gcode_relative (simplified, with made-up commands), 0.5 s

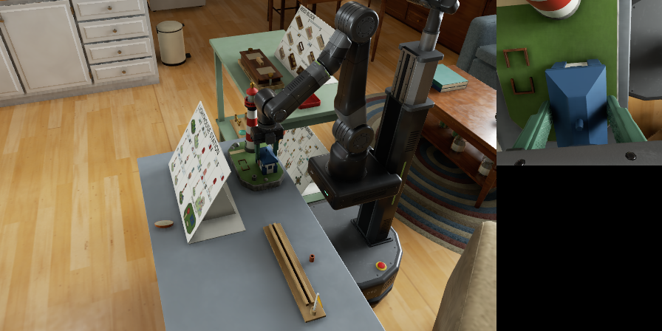R 392 -39 829, 0 1 -100, -100 0 0, 58. Base. Camera 814 1058 1739, -24 -74 -63, -95 31 -1

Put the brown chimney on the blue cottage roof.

G91 G1 X-0.4 Y-0.1 Z0.3 A0.0 B0.0 C0.0 S73.6
